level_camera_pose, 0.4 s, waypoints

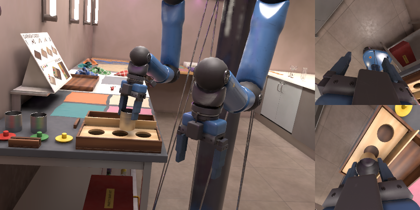R -80 314 990, -12 98 -13, -78 -1 63, 59. L 129 302 606, 0 100 0, -74 0 67, 94. Base. Camera 1286, 3 26 97, 99 -10 0
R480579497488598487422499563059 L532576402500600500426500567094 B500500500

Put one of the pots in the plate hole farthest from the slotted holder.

R495581499489599487422500563053
